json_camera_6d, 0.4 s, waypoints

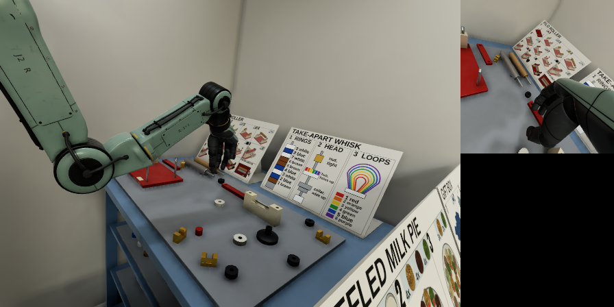R -45 44 788, -13 96 25, 35 -19 92, 36, tips 19 28 148, 31 83 150, 9 84 150, -13 48 79. Base. Camera 370, 13 -96 -25
{"arm": {"position": [-0.045, 0.044, 0.788], "rotation": [-0.927, -0.205, 0.314, 0.352, -0.192, 0.916], "gripper": 0.036, "thumb": [0.019, 0.028, 0.148], "index": [0.031, 0.083, 0.150], "middle": [0.009, 0.084, 0.150], "ring": [-0.013, 0.048, 0.079]}, "base": [0.000, 0.000, 0.000]}

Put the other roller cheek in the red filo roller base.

{"arm": {"position": [0.082, 0.101, 0.718], "rotation": [-0.708, -0.259, 0.657, 0.695, -0.093, 0.713], "gripper": 0.036, "thumb": [0.020, 0.028, 0.148], "index": [0.031, 0.083, 0.150], "middle": [0.009, 0.084, 0.150], "ring": [-0.013, 0.049, 0.079]}, "base": [0.000, 0.000, 0.000]}
